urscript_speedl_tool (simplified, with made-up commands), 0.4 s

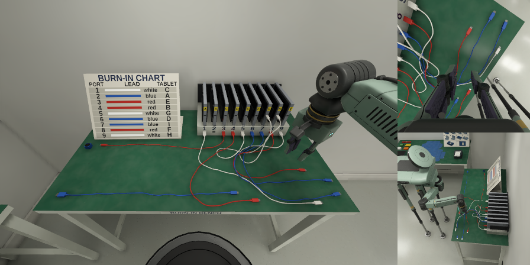R 314 388 321, 7 100 5, 47 1 -88, 29. Base. Head 0 43. Camera 1353, 0 69 73, 100 0 0

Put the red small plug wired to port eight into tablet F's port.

speedl(in_tool([0.153, 0.038, 0.080, -0.06, -0.13, 1.13]), a=5)
rq_move(194)
set_base([0.000, 0.000, 0.000])
set_head([0.00, 0.00])
